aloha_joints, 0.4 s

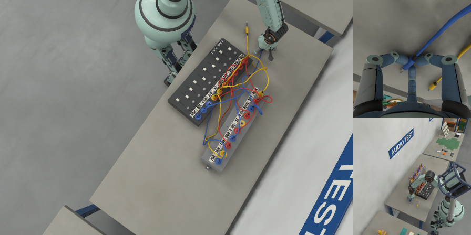R joints -6 35 105 21 34 159, 461 108 851, -3 21 -98, -98 -17 -1, 17, tips 0 -18 133, 13 9 131, -14 8 133. Torso joints 277. Base. Camera 433 -694 2143, -11 17 -98, 84 54 0
[-0.112, 0.616, 1.834, 0.359, 0.595, 2.774, 0.12, 0.000, -0.018, 0.133, 0.013, 0.009, 0.131, -0.014, 0.008, 0.133, 0.277, 0.000, 0.000, 0.000]

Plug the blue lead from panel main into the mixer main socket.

[-0.113, 0.623, 1.833, 0.365, 0.592, 2.768, 0.00, 0.000, -0.004, 0.123, -0.002, -0.001, 0.119, 0.003, -0.002, 0.119, 0.277, 0.000, 0.000, 0.000]
